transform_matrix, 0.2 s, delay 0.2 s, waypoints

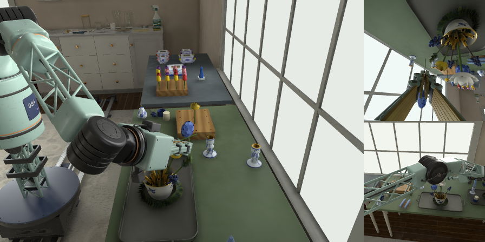R 883 -626 234, 53 68 -51, -79 61 -1, 1. Base. Camera 849 -1296 689, 4 88 -48, 100 -6 -3
matrix: -0.301 -0.791 0.533 0.883 -0.408 0.612 0.678 -0.626 -0.862 -0.014 -0.507 0.234; gripper: 0.001
base: 0.000 0.000 0.000

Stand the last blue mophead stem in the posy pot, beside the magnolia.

matrix: -0.391 -0.724 0.568 0.802 -0.172 0.664 0.728 -0.642 -0.904 0.187 -0.384 0.204; gripper: 0.000
